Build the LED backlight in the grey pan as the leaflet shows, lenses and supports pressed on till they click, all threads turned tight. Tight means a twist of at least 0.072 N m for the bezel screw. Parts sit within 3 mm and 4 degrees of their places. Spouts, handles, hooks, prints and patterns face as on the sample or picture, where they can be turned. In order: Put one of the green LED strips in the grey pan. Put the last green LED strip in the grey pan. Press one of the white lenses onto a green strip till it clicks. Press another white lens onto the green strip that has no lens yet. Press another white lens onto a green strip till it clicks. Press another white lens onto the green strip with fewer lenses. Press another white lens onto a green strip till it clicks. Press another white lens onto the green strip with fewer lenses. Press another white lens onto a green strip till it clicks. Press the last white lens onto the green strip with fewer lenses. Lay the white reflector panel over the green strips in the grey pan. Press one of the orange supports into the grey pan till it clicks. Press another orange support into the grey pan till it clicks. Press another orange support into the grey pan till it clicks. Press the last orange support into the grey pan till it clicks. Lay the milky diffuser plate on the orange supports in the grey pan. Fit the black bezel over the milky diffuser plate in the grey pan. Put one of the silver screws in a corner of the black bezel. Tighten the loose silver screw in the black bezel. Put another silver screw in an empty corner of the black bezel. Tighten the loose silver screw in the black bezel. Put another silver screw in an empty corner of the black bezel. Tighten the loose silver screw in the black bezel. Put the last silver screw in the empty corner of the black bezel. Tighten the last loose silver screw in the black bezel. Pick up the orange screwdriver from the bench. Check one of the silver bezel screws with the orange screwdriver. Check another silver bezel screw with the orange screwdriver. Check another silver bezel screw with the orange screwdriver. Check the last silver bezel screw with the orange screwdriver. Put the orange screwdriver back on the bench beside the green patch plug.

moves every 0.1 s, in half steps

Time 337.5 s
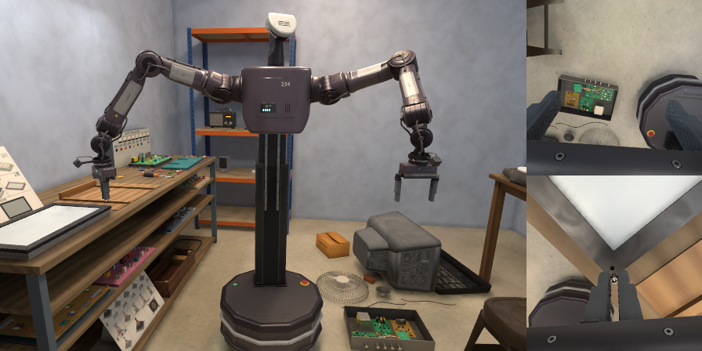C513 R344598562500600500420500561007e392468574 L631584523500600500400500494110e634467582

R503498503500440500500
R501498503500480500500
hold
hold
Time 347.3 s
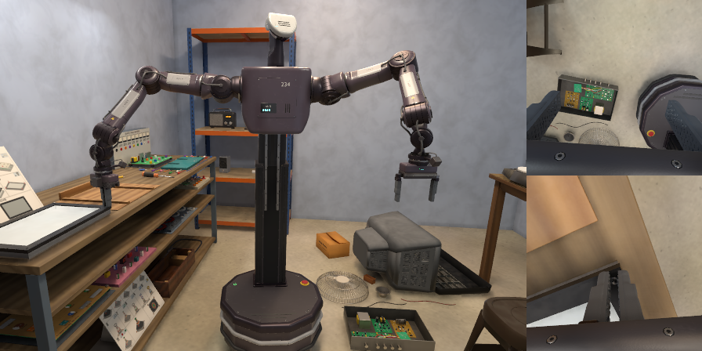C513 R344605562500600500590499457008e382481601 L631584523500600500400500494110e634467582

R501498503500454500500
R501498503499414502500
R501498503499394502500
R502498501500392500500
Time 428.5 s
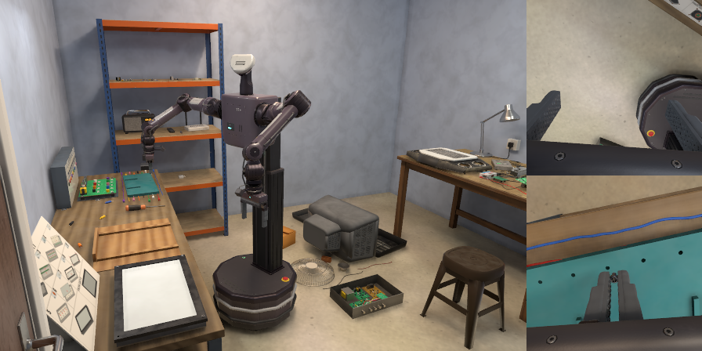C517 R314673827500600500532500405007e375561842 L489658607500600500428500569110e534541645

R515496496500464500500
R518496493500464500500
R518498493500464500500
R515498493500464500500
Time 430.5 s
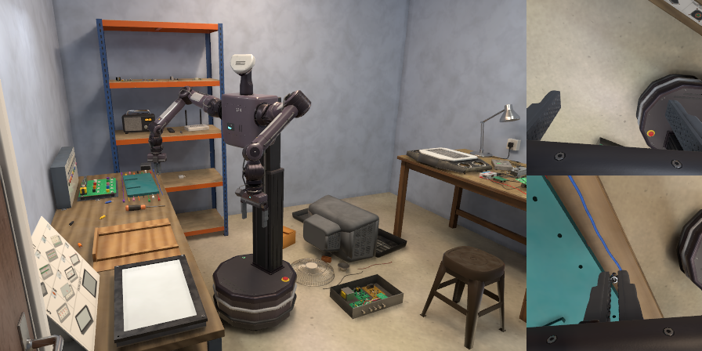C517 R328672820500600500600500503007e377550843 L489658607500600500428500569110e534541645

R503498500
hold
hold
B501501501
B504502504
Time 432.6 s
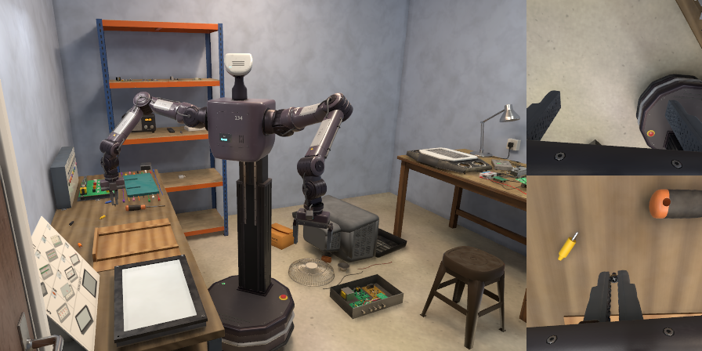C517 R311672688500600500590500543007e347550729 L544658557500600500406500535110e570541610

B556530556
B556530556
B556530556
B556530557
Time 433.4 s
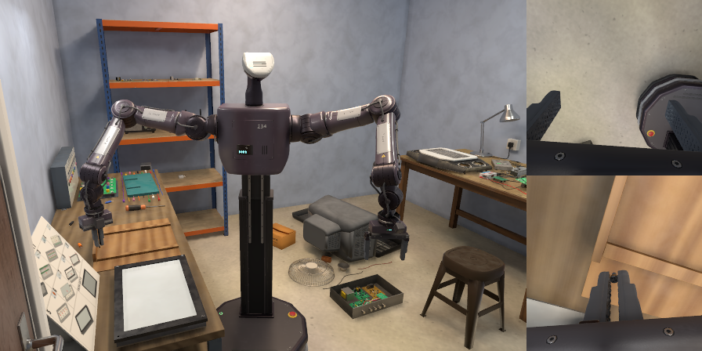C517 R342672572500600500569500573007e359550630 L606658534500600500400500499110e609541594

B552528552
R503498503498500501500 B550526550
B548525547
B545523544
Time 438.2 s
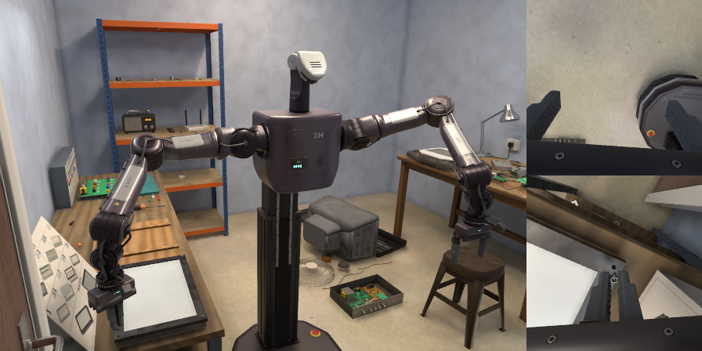C517 R402672463500600500439500421007e412565527 L672658535500600500407500463110e656541592

R501522504
R500522503
R500514503
R500508503
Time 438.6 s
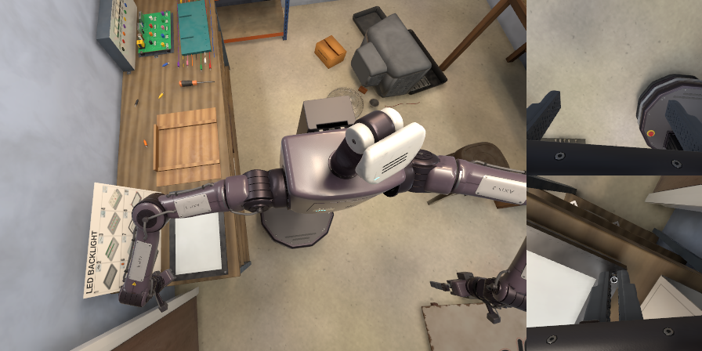C573 R390774217500600500421500439007e416666276 L670756219500600500401500488110e669639278

R502506504
R502506504
R502504504
R500504503
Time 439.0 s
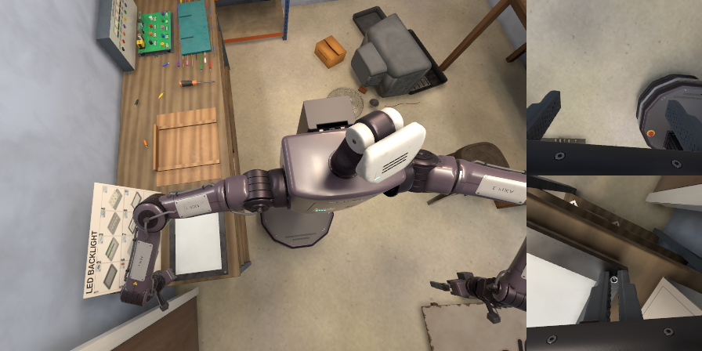C573 R390776217500600500421500439007e416667276 L670756219500600500401500488110e669639278

R500504503
hold
hold
R500500503500544500500
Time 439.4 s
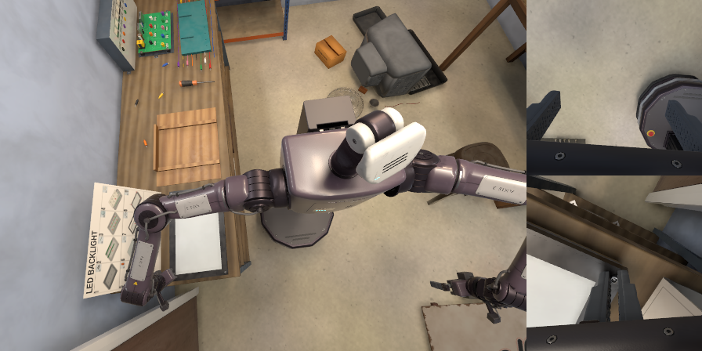C573 R390776217500600500418500443007e416668275 L670756219500600500401500488110e669639278

R502500504500590500500
R502500504500606500500
R502500504500606500500
R502500504500606500500
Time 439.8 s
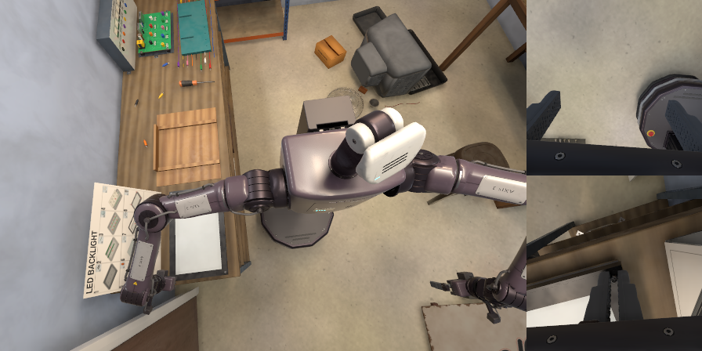C573 R390776217500600500402500518007e416668276 L670756219500600500401500488110e669639278

R502500504500608500500
R502500504500608500500
R502500504500606500500
R503500502500606500500
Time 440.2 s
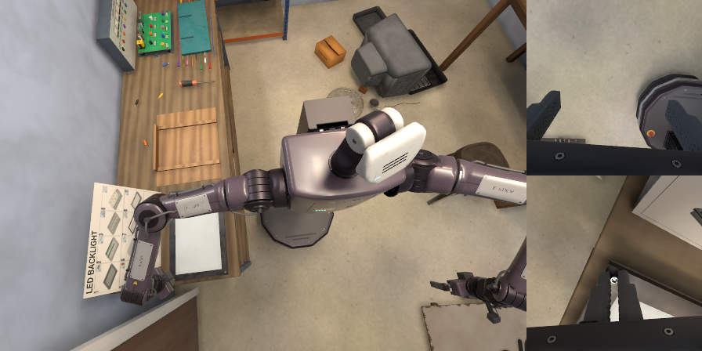C573 R390776217500600500446500584007e416668276 L670756219500600500401500488110e669639278

R503500502500606500500
R503500502500606500500
R503500502500608500500
R503500502500608500500
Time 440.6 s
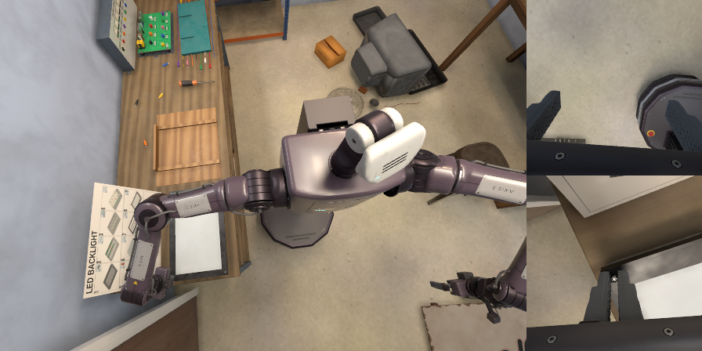C573 R390776217500600500524500597007e416669276 L670756219500600500401500488110e669639278

R503500502500606500500
R503500502500606500500
R502500501500608500500
R502500501500608500500
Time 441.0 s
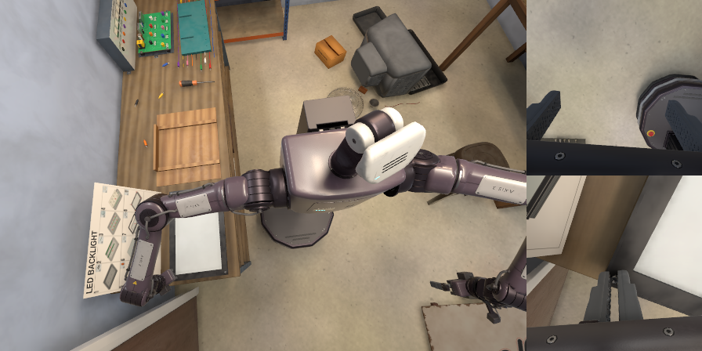C573 R390776217500600500587500549007e416670276 L670756219500600500401500488110e669639278

R502500501498606499500
R502500501498606499500
R502500501500606500500
R502500501500606500500
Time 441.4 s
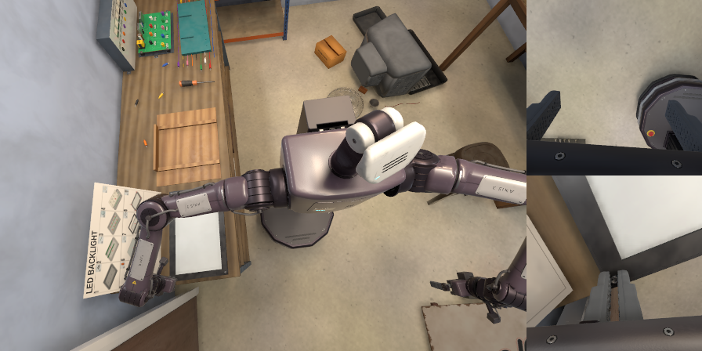C573 R390776217500600501596500471007e417671276 L670756219500600500401500488110e669639278

R502500501498608499500e500502497
R500500503497608500500
R500500503499600502500
R500500503500562500500
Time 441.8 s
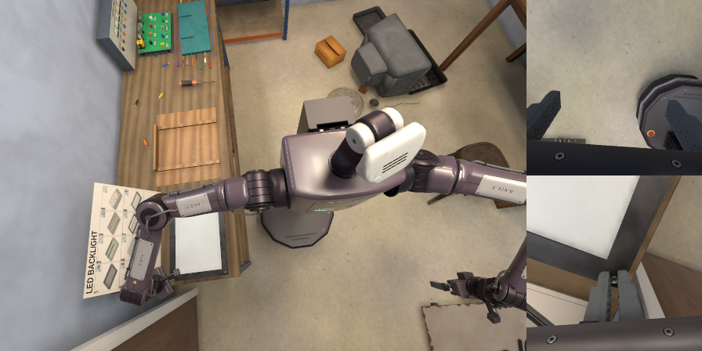C573 R390776217500600500550500414007e416670277 L670756219500600500401500488110e669639278

hold
hold
hold
R502500501500498500510
R502500501500490500507
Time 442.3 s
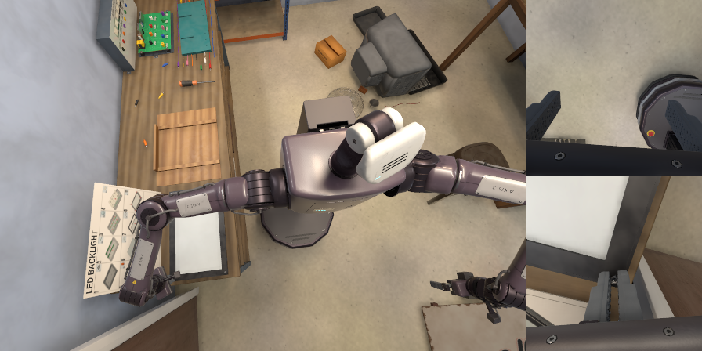C573 R390776217500600500547500412007e417671277 L670756219500600500401500488110e669639278

R502500501498452499500
R500500503498412499500
R502500504500394500500
R503498502499392502500
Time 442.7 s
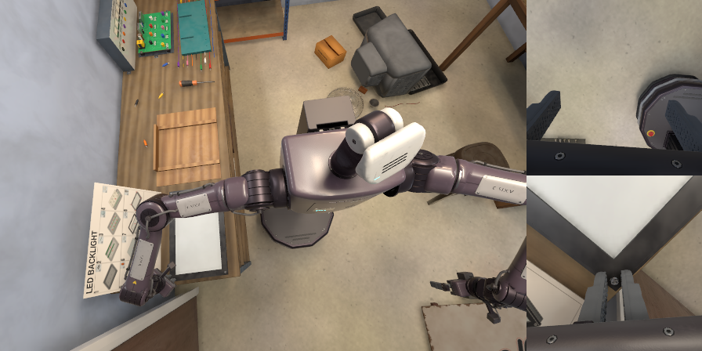C573 R390777217500600500586500450014e417671276 L670756219500600500401500488110e669639278

R502496504499392502500
R499496504500392500500
R500498503500392500500
R500500503500392500500
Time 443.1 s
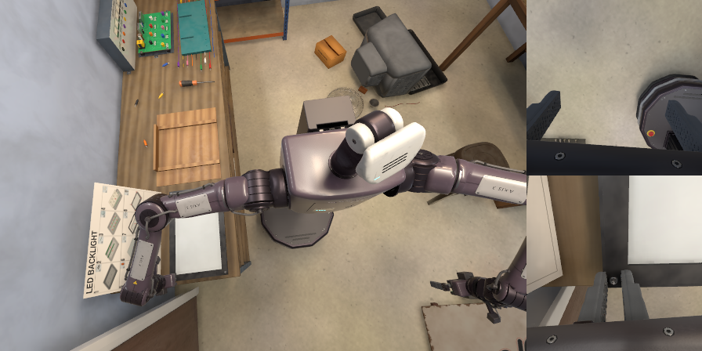C573 R390777218500600500596500529014e416670276 L670756219500600500401500488110e669639278

R502498501500394500500
R502498501500392500500
R500498503499392502500
R500498503499392502500
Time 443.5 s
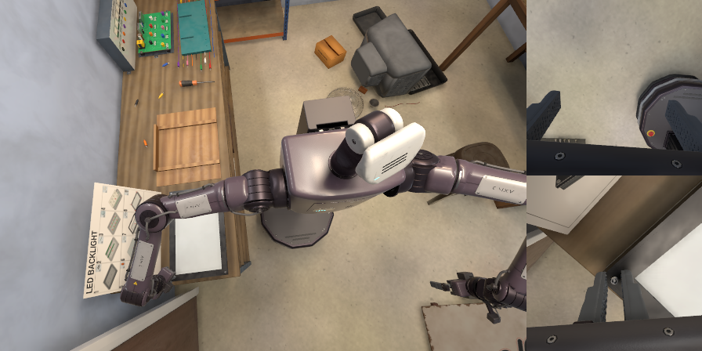C573 R390777217500600500544500590014e416669276 L670756219500600500401500488110e669639278

R502496504500392500500
R502498504500394500500
R500498503500392500500
R502498501498392499500
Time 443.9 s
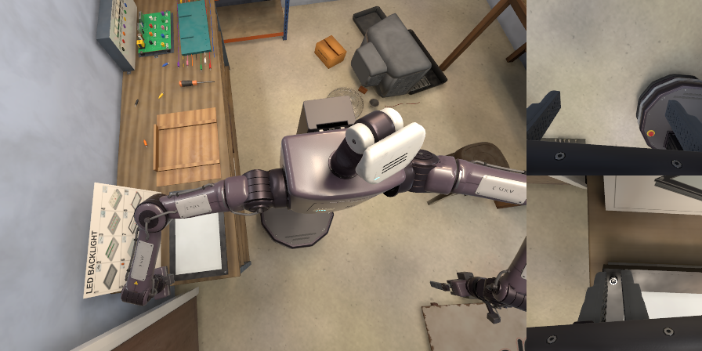C573 R390777217500600500465500594014e416669276 L670756219500600500401500488110e669639278

R502500504500392500500
R502498504500392500500
R502498501500392500500
R500498503500394500500
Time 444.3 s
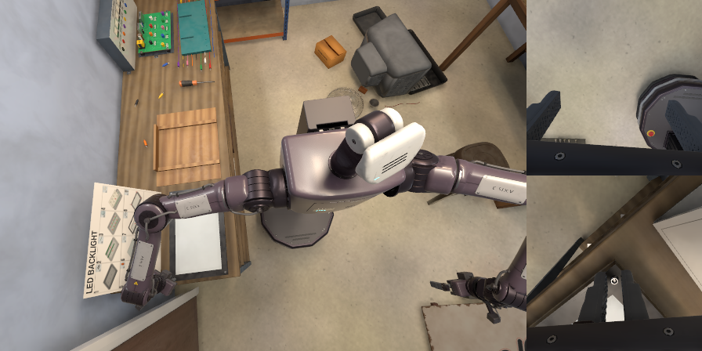C573 R390777217500600500407500538014e416669275 L670756219500600500401500488110e669639278

R502498504500392500500
R500498503498392499500
R502498501498392499500
R502498501500400500486
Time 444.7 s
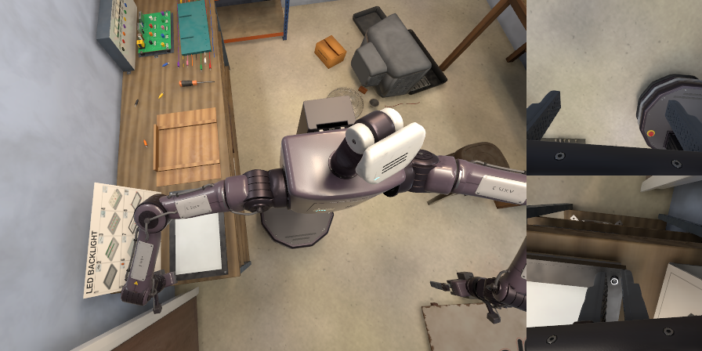C573 R390777217500600500409500458014e416668275 L670756219500600500401500488110e669639278

R500498503499440502500
R500498503500488500500
R502498504500544500500
R503498502500586500500
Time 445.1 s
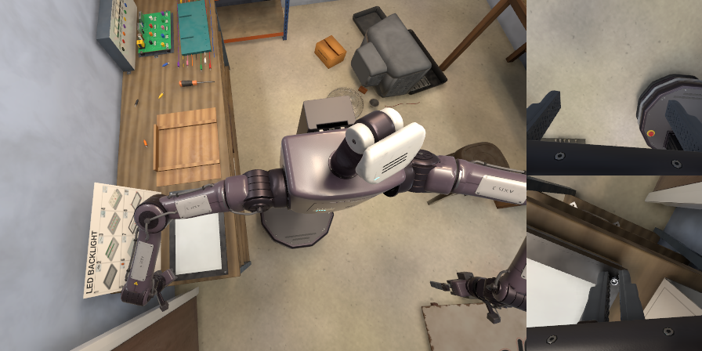C573 R390777217500600500415500448008e416668275 L670756219500600500401500488110e669639278

R502498504500604500500
R502498504500608500500
R502498504500608500500
R502498504500608500500
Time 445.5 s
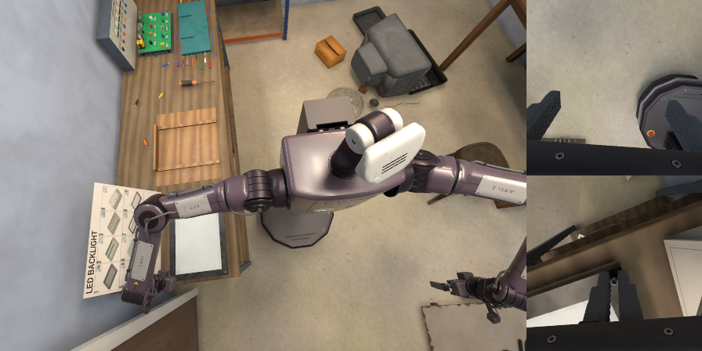C573 R390777217500600500403500525008e416668275 L670756219500600500401500488110e669639278

R502498504500608500500
R502498504500608500500
R502498504500608500500
R502498504500608500500
